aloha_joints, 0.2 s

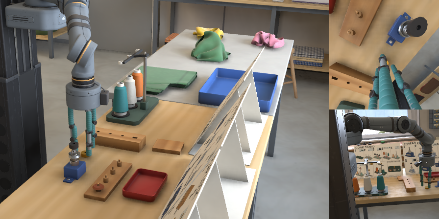R joints 27 29 86 40 -17 63 -58, 474 -486 32, 0 0 -100, -26 -96 0, 45. Torso joints 878. Base. Camera 1075 -1656 682, -27 89 -37, 95 30 3
[0.474, 0.514, 1.506, 0.702, -0.291, 1.095, -1.021, 0.35, 0.878, 0.000, 0.000, 0.000]

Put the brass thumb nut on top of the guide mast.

[0.499, 0.482, 1.548, 0.665, -0.289, 1.089, -1.003, 0.35, 0.878, 0.000, 0.000, 0.000]
